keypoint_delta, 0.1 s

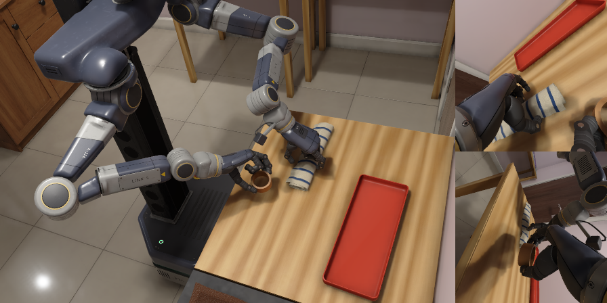R -65 964 764, 60 75 -27, 60 -20 77, 49, tips 15 12 124, 24 76 126, 6 77 125, -10 40 58, -21 40 53. L 64 990 822, 0 100 0, -91 0 42, 42, tips 15 -8 118, 15 -85 119, 6 -44 74, -10 -40 66, -21 -39 60. Base. Camera 1027, -12 73 67, 99 16 0

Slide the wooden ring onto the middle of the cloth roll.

R519491481499516543489506507t501517498i499490499m500491498r500501499l500501499 L500500500496499502504499498t499500501i500500500m500500500r500500500l500500500 B500500500
